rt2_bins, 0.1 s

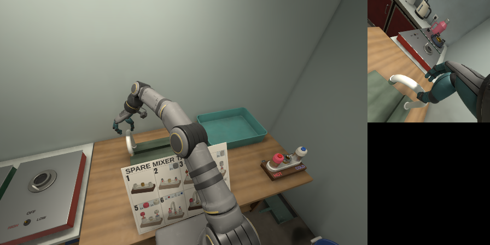R 578 240 246, 2 0 -100, 2 100 0, 38, tips 12 14 104, 20 64 105, 6 64 105. Base. Camera 19 134 761, 70 -22 -68, -30 -95 0

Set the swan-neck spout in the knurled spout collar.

0 128 129 120 129 126 126 134 128 128 128 128 128 128 128 128 128 128 128 128
